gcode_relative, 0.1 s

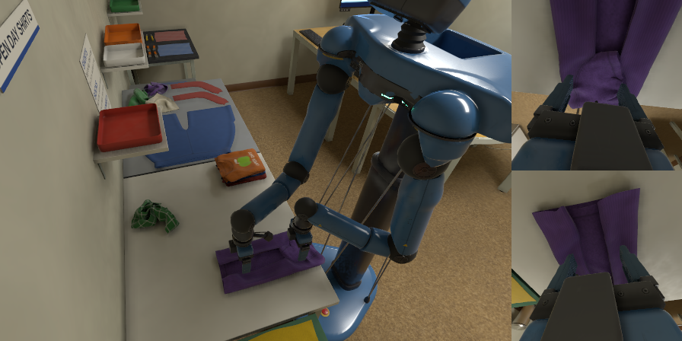R 484 53 49, -1 -1 -100, -4 -100 1, 82. L 274 67 49, 0 0 -100, -6 -100 0, 84. Base. Camera 650 606 1023, -25 -69 -68, -95 32 3

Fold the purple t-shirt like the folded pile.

T1 G91 G1 X1.2 Y-5.2 Z9.4 A0.6 B-0.4 C3.1 S81.9
T2 G91 G1 X6.7 Y4.7 Z9.9 A-0.2 B-0.6 C-3.1 S84.1
